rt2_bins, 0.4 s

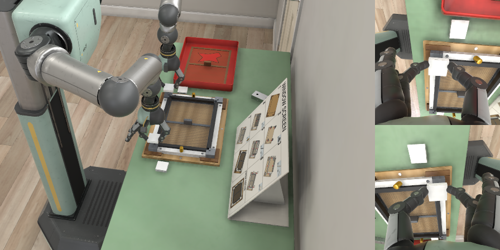R 375 -154 922, 0 -1 -100, -100 -1 0, 34, tips 0 -27 144, 23 87 141, 0 25 146, -23 87 142. L 373 149 922, -1 0 -100, 100 0 -1, 34, tips 0 29 145, 23 -83 143, 0 -23 146, -23 -87 141. Base. Camera 670 -1199 2025, -12 71 -69, 99 16 0

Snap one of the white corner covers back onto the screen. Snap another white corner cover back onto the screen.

0 128 130 121 128 128 128 216 128 128 128 128 126 129 128 128 128 128 128 128 128 126 121 128 128 128 216 128 128 128 128 127 128 128 128 128 128 128 128 128 128 128
